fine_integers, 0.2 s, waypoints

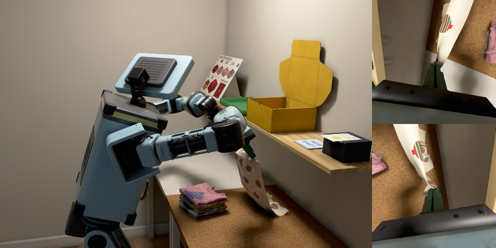R 551 -118 1113, 58 0 -81, 81 1 58, 1. L 547 144 1119, 59 0 -81, -81 1 -59, 3. Base. Camera -94 -1472 1636, 24 94 -25, 97 -24 1
55071,-11827,111323,18552,18726,5924,143,54732,14368,111941,-18524,18678,-6091,274,0,0,0

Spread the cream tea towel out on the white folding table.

55222,-11780,114571,18088,18263,6491,0,54883,14414,115087,-18070,18216,-6681,552,1,1,-1
